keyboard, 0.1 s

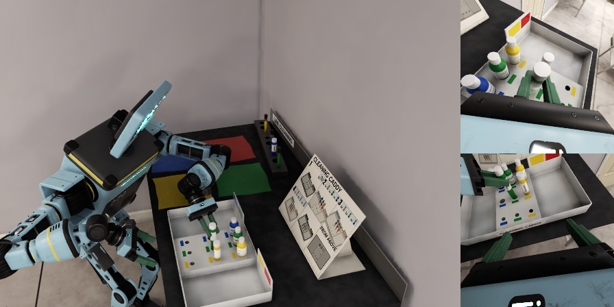R -291 1063 1085, 76 64 13, 17 0 -99, 110. L -85 1095 1213, 44 58 -69, -84 0 -54, 23. Base. Camera 1216, -1 53 85, 100 2 0

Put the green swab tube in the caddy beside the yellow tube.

L> f4 s1 x7
